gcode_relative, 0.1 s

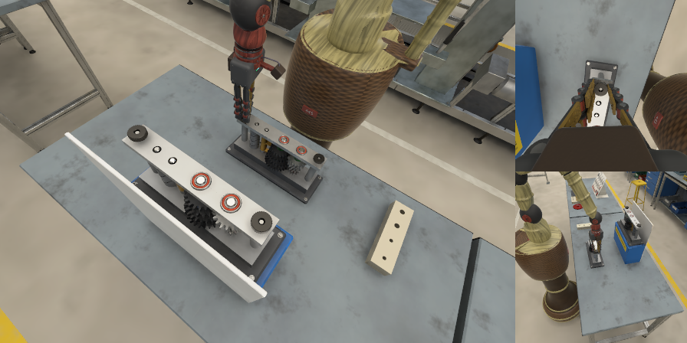R 426 -127 180, 0 -1 -100, -98 -19 0, 27. Base. Camera 839 164 675, -46 -24 -86, -58 81 8

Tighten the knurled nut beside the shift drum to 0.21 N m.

G91 G1 X0.9 Y-0.1 Z0.9 A-0.1 B-0.5 C-13.2 S0.0
